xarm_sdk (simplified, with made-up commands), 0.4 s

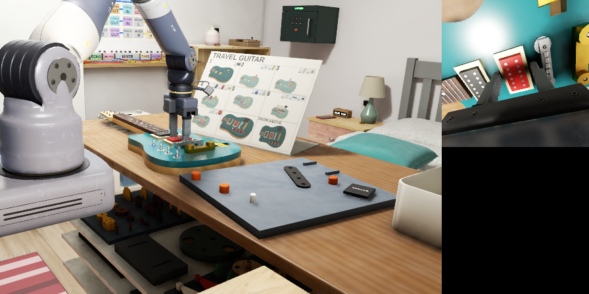R 497 188 51, 0 1 -100, -3 -100 -1, 54. Base. Camera -177 -810 354, 62 74 -26, 78 -63 4
arm.set_servo_cartesian([496.5, 187.5, 51.5, -179.4, -0.1, -1.7])
arm.set_gripper_position(417)
base.move(0.0, 0.0, 0.0)

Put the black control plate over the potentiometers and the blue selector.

arm.set_servo_cartesian([502.7, 164.8, 86.8, -179.7, 0.0, 2.2])
base.move(0.0, -0.1, 0.0)
